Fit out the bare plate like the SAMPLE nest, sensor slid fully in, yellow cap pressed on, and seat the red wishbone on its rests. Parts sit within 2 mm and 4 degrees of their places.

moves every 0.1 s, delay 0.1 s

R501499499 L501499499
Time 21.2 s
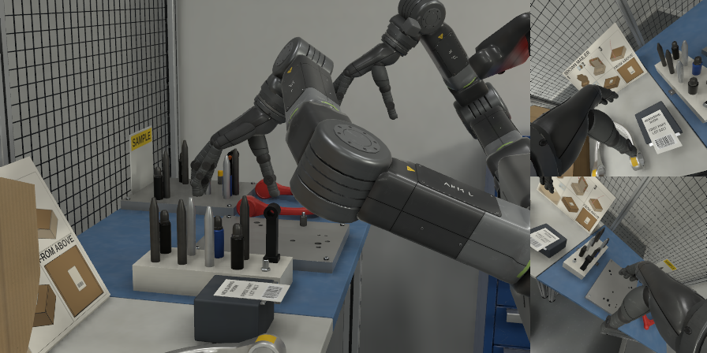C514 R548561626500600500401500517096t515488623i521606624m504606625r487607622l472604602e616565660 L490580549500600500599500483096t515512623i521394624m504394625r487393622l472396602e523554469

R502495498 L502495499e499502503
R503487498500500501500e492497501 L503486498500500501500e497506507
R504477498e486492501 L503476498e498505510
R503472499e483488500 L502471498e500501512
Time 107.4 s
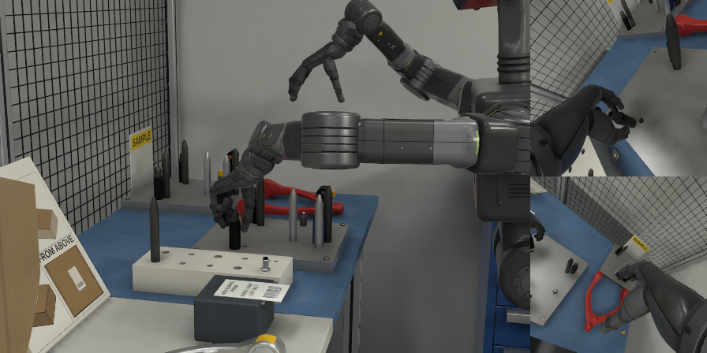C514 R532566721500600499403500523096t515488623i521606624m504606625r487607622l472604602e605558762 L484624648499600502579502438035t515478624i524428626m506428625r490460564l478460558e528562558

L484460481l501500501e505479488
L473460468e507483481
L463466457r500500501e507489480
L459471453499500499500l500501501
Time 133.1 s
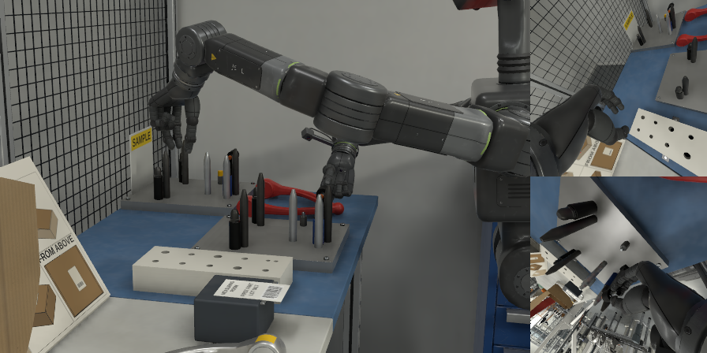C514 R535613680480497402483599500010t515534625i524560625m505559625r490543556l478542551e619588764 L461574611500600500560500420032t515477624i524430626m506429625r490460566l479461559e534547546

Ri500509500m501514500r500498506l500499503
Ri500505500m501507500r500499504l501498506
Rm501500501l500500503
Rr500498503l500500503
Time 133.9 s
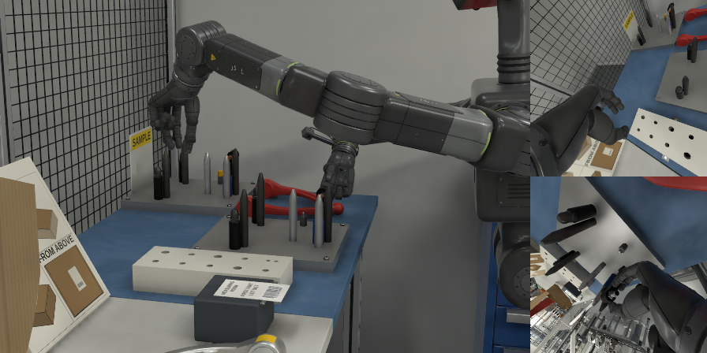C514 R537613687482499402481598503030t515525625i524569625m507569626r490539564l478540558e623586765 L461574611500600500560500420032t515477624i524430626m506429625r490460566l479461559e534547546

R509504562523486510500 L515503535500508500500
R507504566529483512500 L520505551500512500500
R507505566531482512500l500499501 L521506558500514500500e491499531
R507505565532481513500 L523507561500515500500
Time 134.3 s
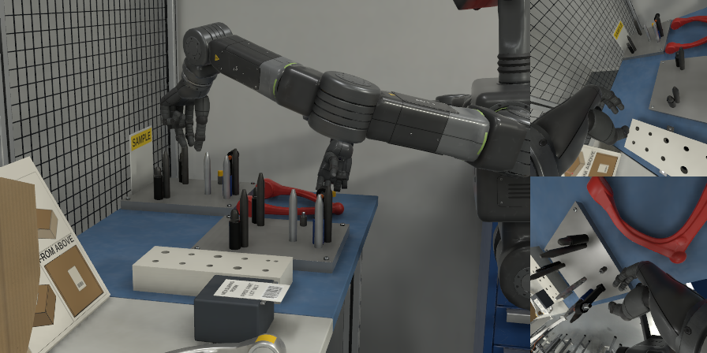C514 R540617711499531405464589529030t515525625i524569625m507569626r490540566l479539559e627580766 L467576628501600500548500412032t515477624i524430626m506429625r490460566l479461559e531547554

R508505564533481513500 L524506561500515501500
R508505562533481513500 L524506559500514500500
R508506562533482513500 L523506559501514500500
R508506561532481513500 L523507559501514500500e496502547
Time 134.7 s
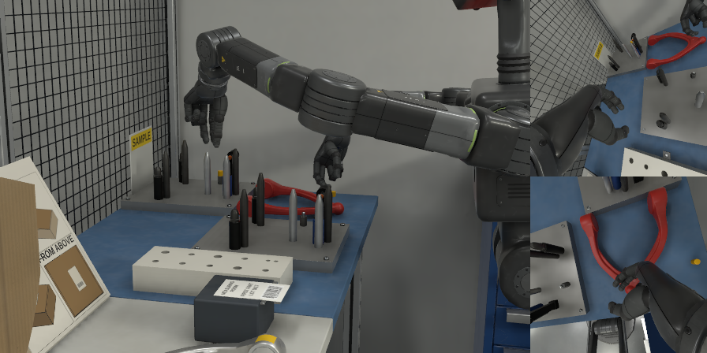C514 R543621737512568428440563550030t515525625i524569625m507569626r490540566l478539560e632576767 L476579652500600500530500405032t515477624i524430626m506429625r490460566l479461559e528548570

R509506562532481513500 L522506558501514500500
R510507561532481513500 L520504550500512501500
R511507561532482513500 L516504540500510501500
R511509559532482513500 L510502522
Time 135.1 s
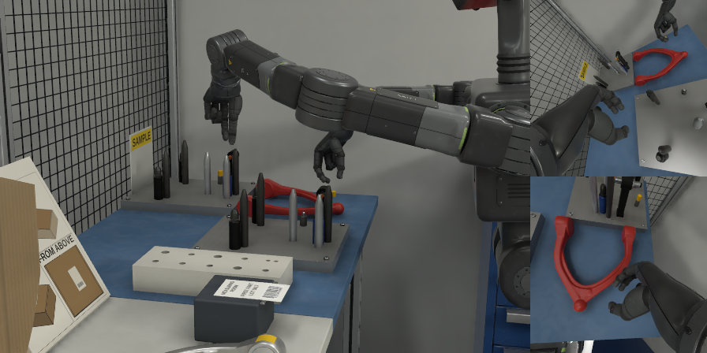C514 R546625763511593465419529551030t515525625i524569625m507569626r490540566l478539560e640570767 L483581673500600500514500401032t515477624i524430626m506429625r490460566l479461559e528549587

R510511556531483513500
R508520542524487510500 L500498499501500500500
R505526525515492507500
R502522510506496503500
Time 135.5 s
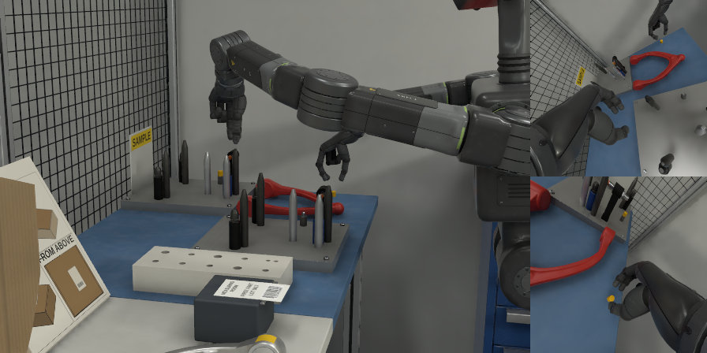C514 R549632782501600498409502540030t515525625i524569625m507569626r490540566l478539560e647566766 L484581675500600500512500401032t515477624i524430626m506429625r490460566l479461559e528550589

L501499499
hold
hold
hold
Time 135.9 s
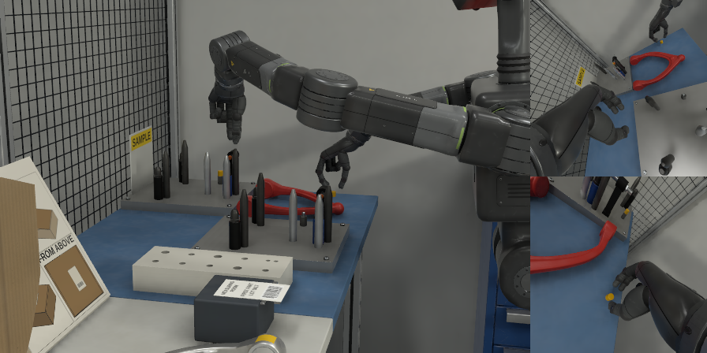C514 R549635783501600499408501539030t515525625i524569625m507569626r490540566l478539560e647566766 L484582675500600500512500401032t515477624i524430626m506429625r490460566l479461559e528550589

hold
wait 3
L501499497
L500499496
hold
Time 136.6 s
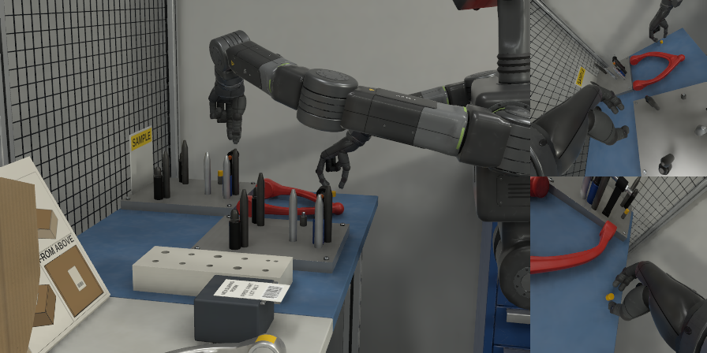C514 R549635783501600499408501539030t515525625i524569625m507569626r490540566l478539560e647566766 L484582675500600500512500401032t515477624i524430626m506429625r490460566l479461559e528550588

L501499498
hold
hold
R501504499
R501509499
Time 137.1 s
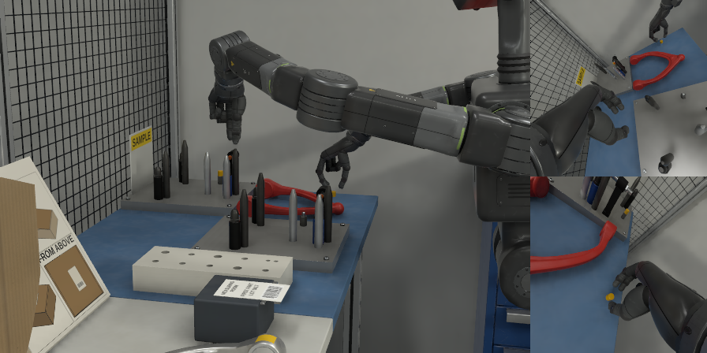C514 R549636783500600499408501539030t515525625i524569625m507569626r490540566l478539560e647566766 L484582674500600500512500401032t515477624i524430626m506429625r490460566l479461559e528550588

R501512498
R500511499
R500507499
R500504499
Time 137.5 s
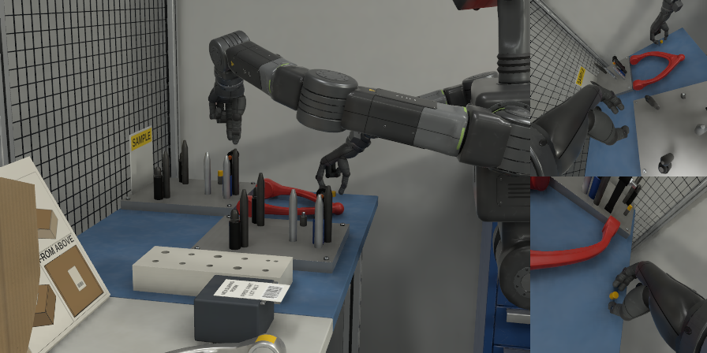C514 R549640783501600499408501539030t515525625i524569625m507569626r490540566l478539560e646568766 L484582674500600500512500401032t515477624i524430626m506429625r490460566l479461559e528550588

hold
hold
hold
Rt500506500i500495500m500494500
hold
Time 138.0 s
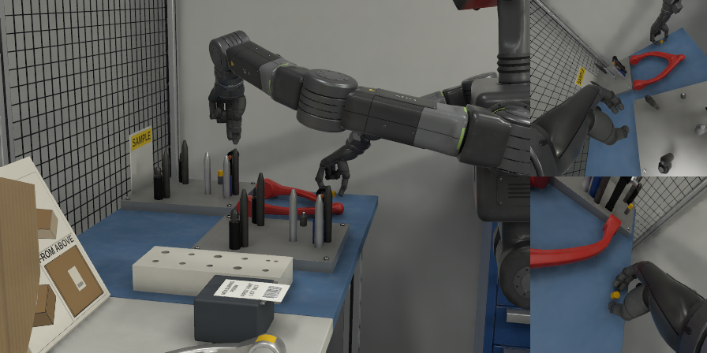C514 R549641783501600499408501539028t515526625i524568625m507568626r490540566l478539560e645568766 L484582674500600500512500401032t515477624i524430626m506429625r490460566l479461559e528550588

Ri500495500m500494500
Rt500505500i500495500m500494500
Rt500505500i500495500m500494500
Rt500505500i500495500m500494500
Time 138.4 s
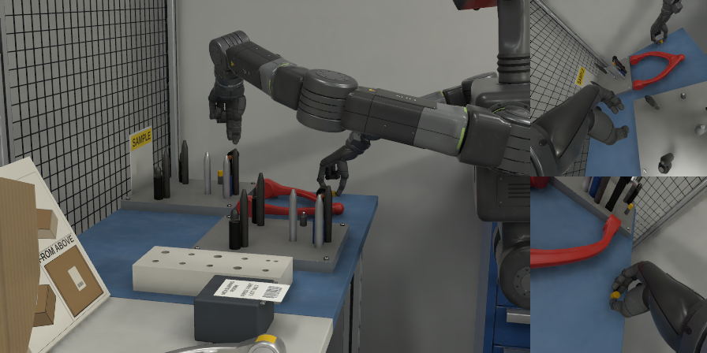C514 R549641783501600499408501539013t515533625i524561626m507560626r490540566l478539560e645568766 L484582674500600500512500401032t515477624i524430626m506429625r490460566l479461559e528550588

Rt500505500i500494500m500494500
Rt500500499i500494500m500499499
Ri499494500
Rt500508498i499498499m499495498l501500499
